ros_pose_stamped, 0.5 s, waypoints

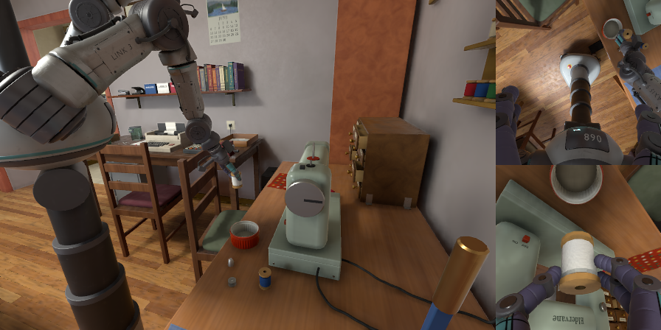R 381 -114 978, 51 -6 -86, 11 99 0, 23, tips 0 -18 96, 8 17 97, -8 16 97. L 324 40 1332, 0 0 -100, 0 -100 0, 83, tips 0 50 96, 8 -49 97, -8 -49 97. Camera 64 -642 1213, 54 78 -32, 81 -58 -5
right_pose: {position: {x: 0.3810, y: -0.1143, z: 0.9779}, orientation: {x: 0.054, y: 0.962, z: -0.014, w: 0.267}}
right_gripper: {position: 0.0230}
right_thumb: {thumb_x: 0.0000, thumb_y: -0.0175, thumb_z: 0.0960}
right_index: {index_x: 0.0076, index_y: 0.0171, index_z: 0.0965}
right_middle: {middle_x: -0.0076, middle_y: 0.0165, middle_z: 0.0966}
left_pose: {position: {x: 0.3237, y: 0.0403, z: 1.3321}, orientation: {x: -1.000, y: 0.000, z: 0.000, w: 0.000}}
left_gripper: {position: 0.0832}
left_thumb: {thumb_x: 0.0000, thumb_y: 0.0500, thumb_z: 0.0960}
left_index: {index_x: 0.0076, index_y: -0.0493, index_z: 0.0967}
left_middle: {middle_x: -0.0076, middle_y: -0.0493, middle_z: 0.0967}

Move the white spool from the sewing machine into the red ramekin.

right_pose: {position: {x: 0.3791, y: -0.1136, z: 0.8565}, orientation: {x: 0.055, y: 0.962, z: -0.014, w: 0.268}}
right_gripper: {position: 0.0078}
right_thumb: {thumb_x: 0.0000, thumb_y: -0.0023, thumb_z: 0.0908}
right_index: {index_x: 0.0076, index_y: 0.0061, index_z: 0.0935}
right_middle: {middle_x: -0.0076, middle_y: 0.0044, middle_z: 0.0926}
left_pose: {position: {x: 0.3236, y: 0.0404, z: 1.3321}, orientation: {x: -1.000, y: 0.000, z: 0.000, w: 0.000}}
